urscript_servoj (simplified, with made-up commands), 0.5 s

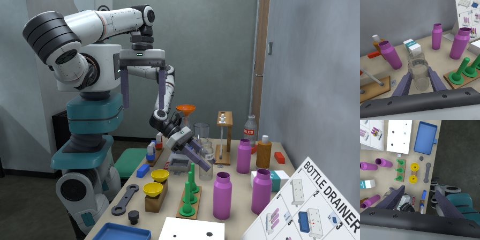R joints 151 72 -118 134 -57 104 -16, 266 -301 304, -2 -7 -100, -97 23 0, 103. L joints 81 -17 -119 81 -160 60 104, 491 -238 61, 72 -41 -56, -50 -87 0, 50. Torso joints 395. Base. Camera 337 -1082 483, 5 96 -28, 100 -6 -1
right: servoj([2.6437, 1.2543, -2.0558, 2.3338, -0.9921, 1.8224, -0.2835])
right: rq_move(50)
left: servoj([1.4077, -0.2923, -2.0701, 1.4063, -2.7855, 1.0537, 1.8126])
left: rq_move(155)
set_torso([0.395])
set_base([0.000, 0.000, 0.0000])

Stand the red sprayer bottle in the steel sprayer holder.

left: servoj([1.4058, -0.2925, -2.0705, 1.4036, -2.7818, 1.0506, 1.8112])
left: rq_move(113)
set_base([0.000, 0.000, -0.0002])
